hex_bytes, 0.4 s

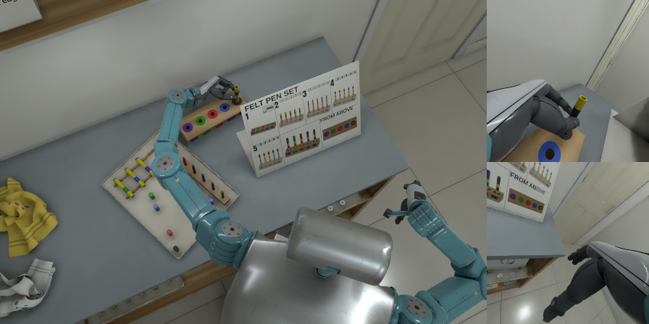R 501 1247 369, 0 100 0, 39 0 92, 96, tips 15 -12 123, 21 106 124, 4 106 125. L -27 1292 793, 89 43 -15, -16 0 -99, 3, tips 17 -34 124, 16 -58 126, 6 -45 63. Base. Camera 1384, 0 93 38, 100 0 0

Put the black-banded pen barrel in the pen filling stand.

8008008008008008000008008008008008008008008008007CC7FF818800800800FFF800800800800800800800800800800800800
